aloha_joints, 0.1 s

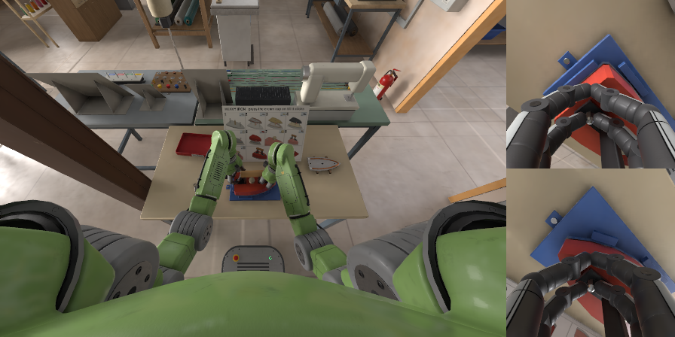R joints -16 -11 32 90 134 134 10, 444 -75 89, 7 8 -99, -74 67 0, 0, tips 18 -5 146, 18 6 146, -18 11 146, -18 -12 146. L joints -13 -12 55 59 136 134 -78, 464 85 89, -8 -8 -99, 74 -67 0, 0, tips 18 5 146, 18 -6 146, -18 -11 146, -18 10 146. Torso joints 836. Base. Head 0 60. Camera 100 0 816, 50 0 -87, 0 -100 0
[-0.225, -0.207, 0.959, 1.032, 2.380, 2.333, -1.355, 0.00, 0.018, 0.005, 0.146, 0.018, -0.006, 0.146, -0.018, -0.011, 0.146, -0.018, 0.010, 0.146, -0.286, -0.197, 0.566, 1.570, 2.340, 2.336, 0.178, 0.00, 0.018, -0.005, 0.146, 0.018, 0.006, 0.146, -0.018, 0.011, 0.146, -0.018, -0.012, 0.146, 0.836, 0.000, 0.000, 0.000, 0.001, 1.049]

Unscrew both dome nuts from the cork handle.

[-0.207, -0.257, 0.886, 1.204, 2.404, 2.324, -0.835, 0.00, 0.018, -0.009, 0.138, 0.018, 0.015, 0.133, -0.018, 0.014, 0.133, -0.018, -0.013, 0.133, -0.242, -0.185, 0.638, 1.459, 2.368, 2.356, -0.382, 0.00, 0.018, 0.003, 0.142, 0.018, -0.007, 0.139, -0.018, -0.006, 0.139, -0.018, 0.002, 0.140, 0.836, 0.000, 0.000, 0.000, 0.001, 1.047]
